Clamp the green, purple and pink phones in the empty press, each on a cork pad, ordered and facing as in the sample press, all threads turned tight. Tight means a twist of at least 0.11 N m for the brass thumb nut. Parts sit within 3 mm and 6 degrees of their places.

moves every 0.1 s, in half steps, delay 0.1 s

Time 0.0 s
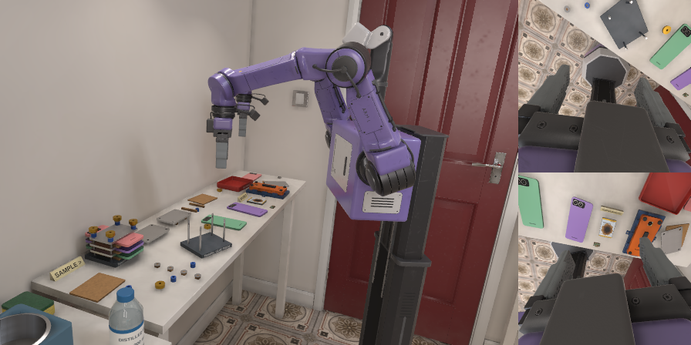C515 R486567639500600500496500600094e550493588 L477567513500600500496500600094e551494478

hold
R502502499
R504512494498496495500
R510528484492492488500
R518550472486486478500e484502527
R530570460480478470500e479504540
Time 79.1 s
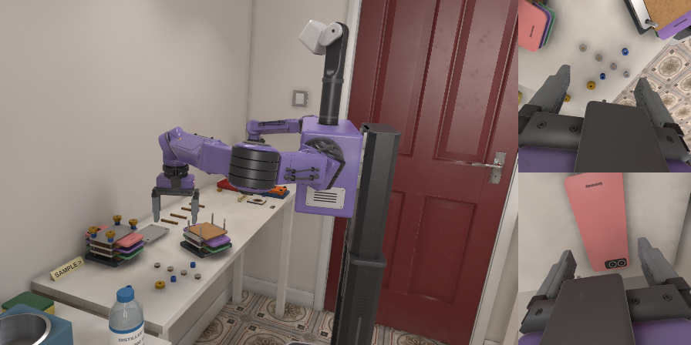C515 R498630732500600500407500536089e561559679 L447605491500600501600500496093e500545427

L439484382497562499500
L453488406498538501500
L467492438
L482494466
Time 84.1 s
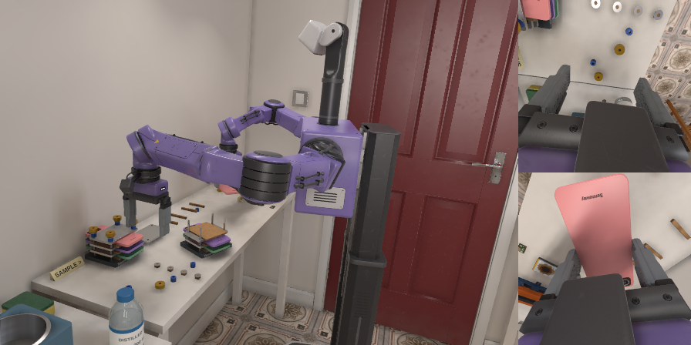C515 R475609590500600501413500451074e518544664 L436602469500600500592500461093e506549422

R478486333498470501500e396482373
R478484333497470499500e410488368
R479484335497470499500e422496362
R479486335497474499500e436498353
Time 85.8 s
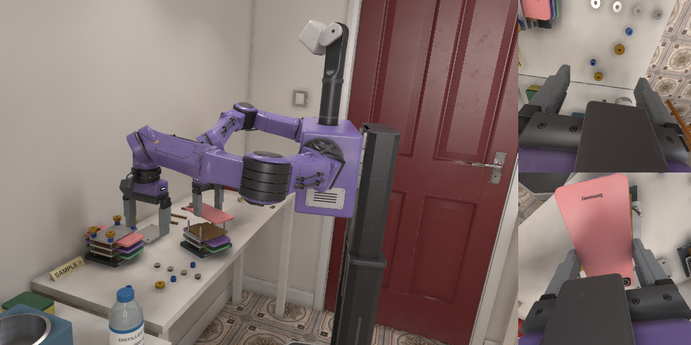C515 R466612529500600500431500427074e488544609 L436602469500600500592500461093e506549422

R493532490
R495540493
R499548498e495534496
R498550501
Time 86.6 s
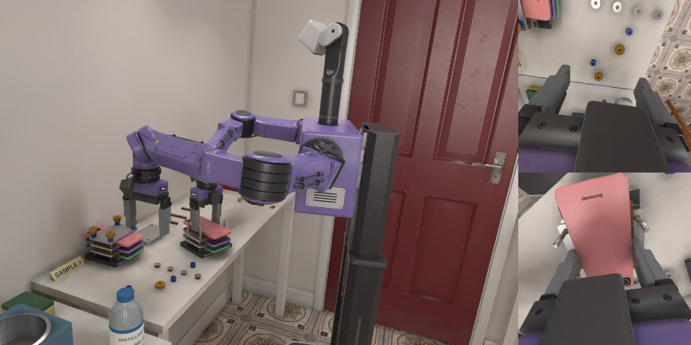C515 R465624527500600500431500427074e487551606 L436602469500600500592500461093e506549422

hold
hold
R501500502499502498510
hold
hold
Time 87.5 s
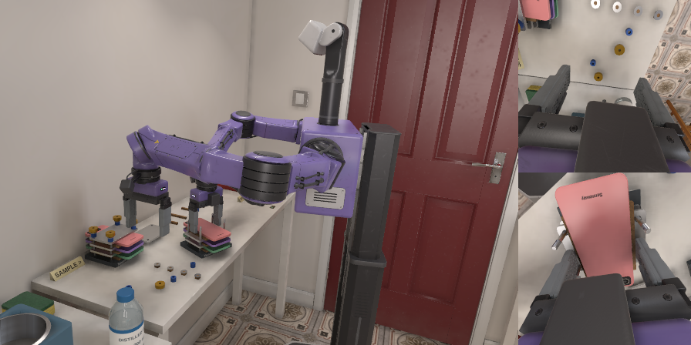C515 R465624527500600500431500428084e487552606 L436602469500600500592500461093e506549422

R498414508500502500460e507452514
R496414522500514500460e509452528 L497500514
R491436540500530500481e509458535 L489504537
R485468563500550500500e512466553 L478508573
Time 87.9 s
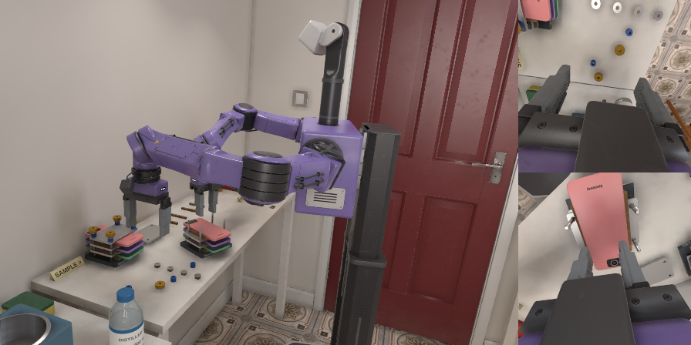C515 R465611529500600500428500431029e488545608 L435602470500600501592500461093e505549423

R478498585500568500500e514474566 L465514611
R474516600500582500500e516480574 L457518639
R474528610500590500500e521484580 L452520656
R473530613500592500500e524484578 L452522664
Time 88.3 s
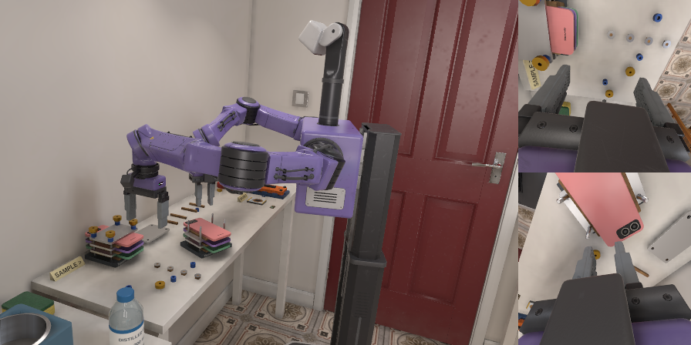C515 R461611543500600500407499464029e490540619 L430605488500600500592500461093e495546431

R474532615499592498500e528486576 L450520665
R473530613501594497500e529488570 L452526664
R473530613502594499500e531492566 L453534661
R473530613502594499500 L457554646
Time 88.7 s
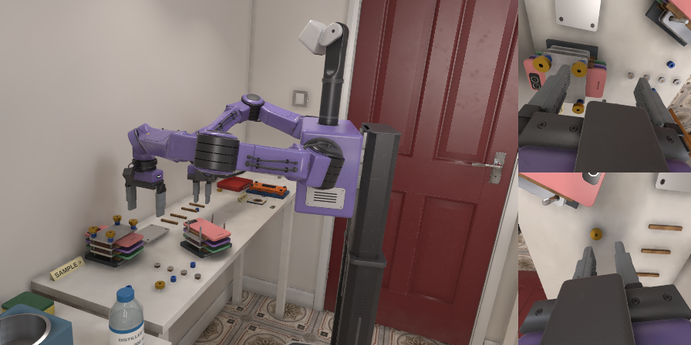C515 R457615560500600499401500511029e494537632 L422608512501600500592499461093e479545451

R471530614500594500500 L464582621
R473532613500594500500e533496555 L475596585
R473530613500592500500e532498551 L487592548
R475532612502584499500e530506547 L494570519
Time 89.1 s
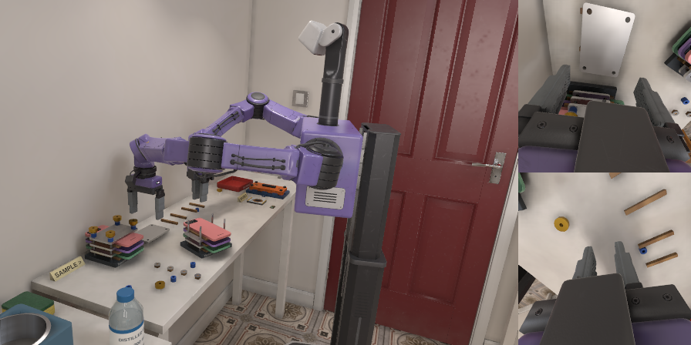C515 R452621582500600499426500567029e500536642 L416622535501600500592499461093e472551473

R474530610502570499500e528510544 L496540505
R477534593500550500500 L498516501
R485540566501528502500
R493536539
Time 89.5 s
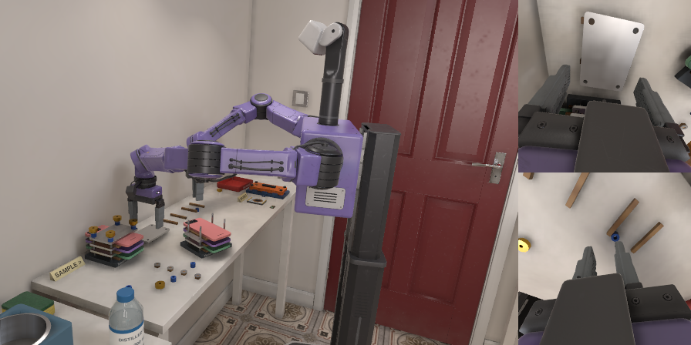C515 R447627599500600499457501590029e504538650 L415628537500600500592500461093e471556476

R497524517
hold
hold
R500500500500500500500
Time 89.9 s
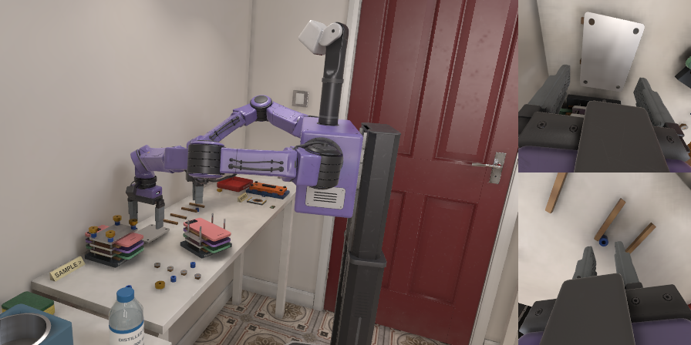C515 R447631602500600500460500592029e505540651 L415628536500600501592500461093e471556476

hold
L501502502
L505512511
L511524519
Re499500498 L511538519e498524518
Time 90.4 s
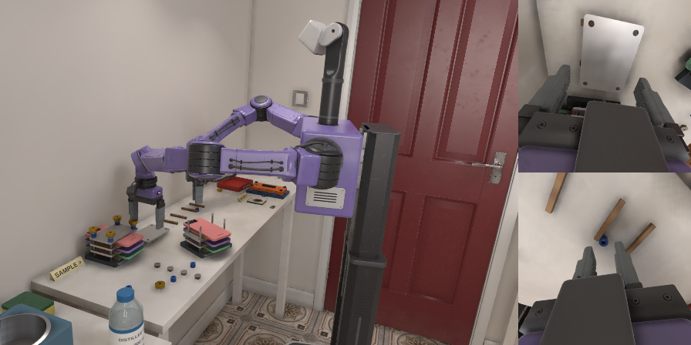C515 R446631602500600500460500592029e505540651 L415629537500600501592500461093e471556476

L509546516e497530517
L506542508
L502532503500498500500
hold
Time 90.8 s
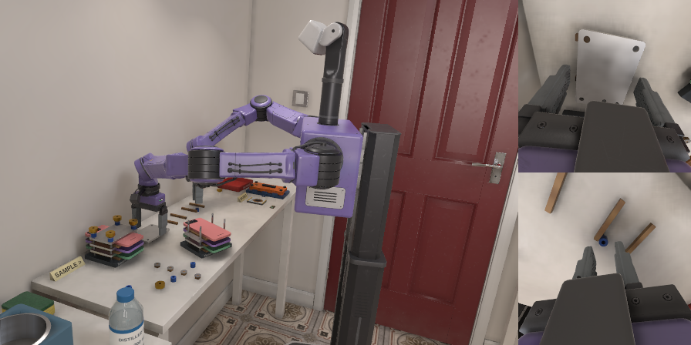C515 R446631602500600500460500592029e505540651 L417636540500600500592500461093e471560479

L500508500
hold
hold
hold
L500500500500500500477
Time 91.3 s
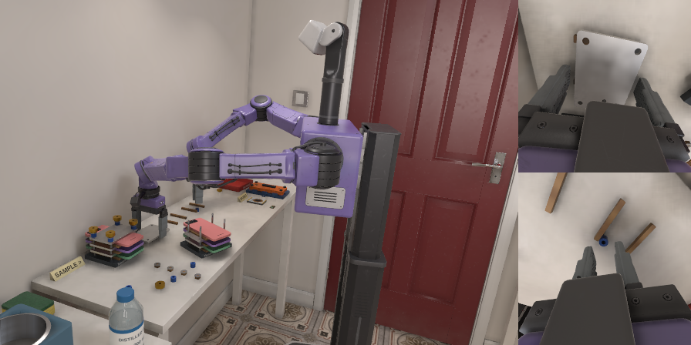C515 R447631602500600500460500592029e505540651 L417638540500600500593500462093e471561479

hold
hold
hold
L500490500
L500470500
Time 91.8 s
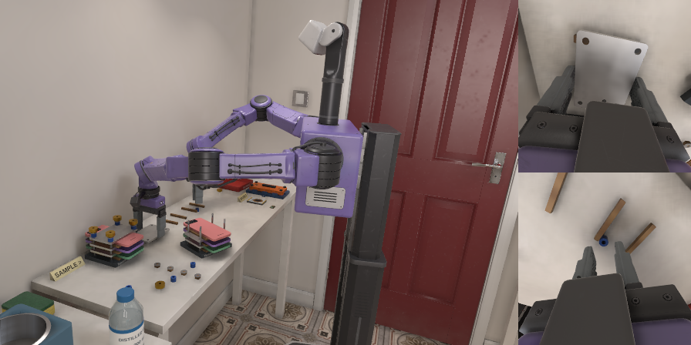C515 R447631602500600500460500592029e505540651 L417638540500600500593500462079e471561479

L504438499500504500500
L512406497500508500500e504454473
R502498499 L533390492500516500500e508442456
L559392484500524500500e513442438
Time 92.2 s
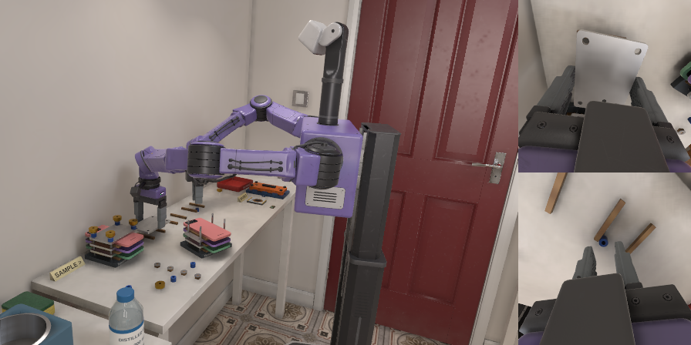C515 R446631602500600500460500592029e505540651 L418628540500600500591500460079e471556477

L588410473499530498500e520444423
L616434467499532498500e527456411
L632454463499532498500e533466407
L640468460499532498500e537474412
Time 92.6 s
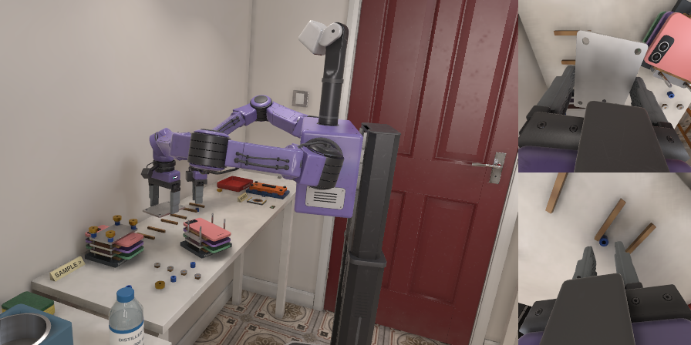C515 R446631602500600500460500592029e505540651 L433613536499600500583501445079e474547465

L632476463499528498500e536480422
L618484468499522498500e532488437
L591496474e524494454
L561514483
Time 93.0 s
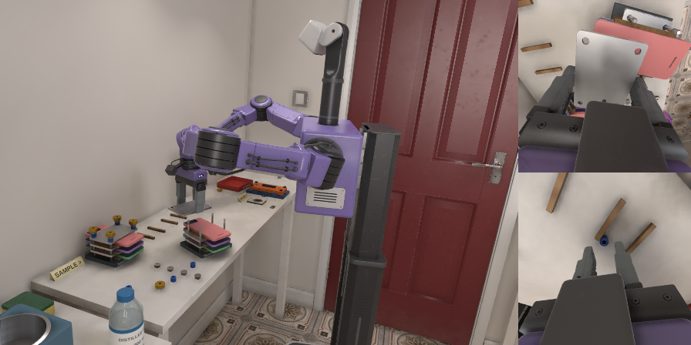C515 R447631602500600500460500592029e505540651 L454609530499600500574501433079e480543452

L532520490501502497500
L515516497
hold
hold
